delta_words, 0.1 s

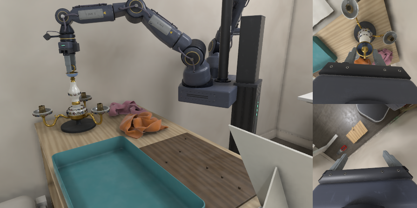R 534 84 1639, 0 100 0, -100 0 4, 110. L -399 137 1043, 0 100 0, 0 0 100, 50. Base. Camera 430, -1 29 96, 100 2 0

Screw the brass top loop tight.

R right 0 L right 0 ccw 5 B500500500
